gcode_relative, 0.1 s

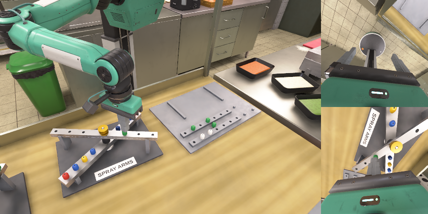R 506 -618 118, 0 1 -100, -99 -12 0, 0. L 372 24 352, 0 0 -100, 0 -100 0, 110. Base. Camera 823 -899 549, -42 64 -65, 83 56 1

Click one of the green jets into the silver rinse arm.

T1 G91 G1 X11.6 Y11.9 Z-0.2 A0.0 B0.0 C0.0 S0.4
T2 G91 G1 X-0.7 Y0.7 Z0.2
